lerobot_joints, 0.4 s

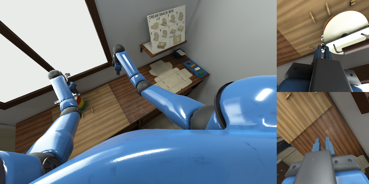R joints -18 47 61 10 -101 -58, 669 15 317, 6 21 -98, 98 -20 1, 20. L joints 20 39 63 0 -101 142, 619 414 230, 0 0 -100, 30 95 0, 13. Torso joints 825. Base. Camera 94 -18 934, 48 -13 -87, -25 -97 0
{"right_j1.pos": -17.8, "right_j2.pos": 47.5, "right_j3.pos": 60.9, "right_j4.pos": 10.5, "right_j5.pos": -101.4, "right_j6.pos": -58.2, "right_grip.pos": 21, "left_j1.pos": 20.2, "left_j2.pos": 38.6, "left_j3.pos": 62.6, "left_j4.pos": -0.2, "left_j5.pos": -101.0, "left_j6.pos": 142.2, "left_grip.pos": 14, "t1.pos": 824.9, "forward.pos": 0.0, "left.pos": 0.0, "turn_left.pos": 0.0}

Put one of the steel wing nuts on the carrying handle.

{"right_j1.pos": -17.8, "right_j2.pos": 47.5, "right_j3.pos": 60.7, "right_j4.pos": 10.4, "right_j5.pos": -101.3, "right_j6.pos": -58.1, "right_grip.pos": 21, "left_j1.pos": 20.4, "left_j2.pos": 39.1, "left_j3.pos": 61.5, "left_j4.pos": 0.0, "left_j5.pos": -100.4, "left_j6.pos": 102.8, "left_grip.pos": 0, "t1.pos": 824.8, "forward.pos": 0.0, "left.pos": 0.0, "turn_left.pos": 0.0}
